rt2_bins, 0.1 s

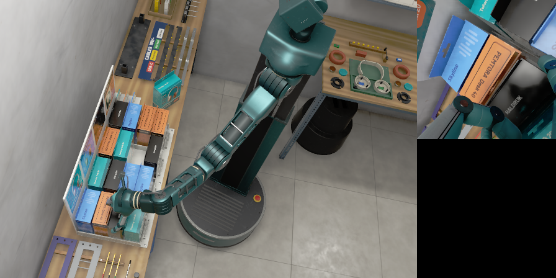R 617 -348 179, 13 -51 -85, -22 82 -53, 111, tips 0 27 99, 71 41 153, -71 41 153. Base. Camera 1040 0 1594, -52 -9 -85, -41 90 15

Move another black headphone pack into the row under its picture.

0 128 128 127 128 128 128 64 128 128 129 128 128 128 128 128 128 128 128 128
